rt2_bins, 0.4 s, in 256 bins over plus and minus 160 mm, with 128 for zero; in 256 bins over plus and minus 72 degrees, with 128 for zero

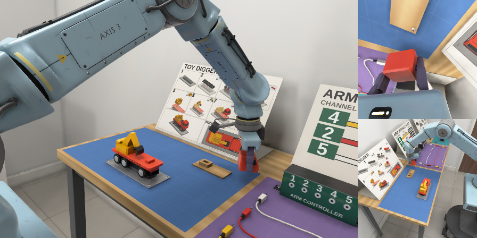R 686 -93 57, 6 -9 -99, 83 56 0, 51. Camera 27 -361 372, 75 59 -30, 64 -77 7

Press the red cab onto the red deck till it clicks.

0 122 133 130 128 128 125 108
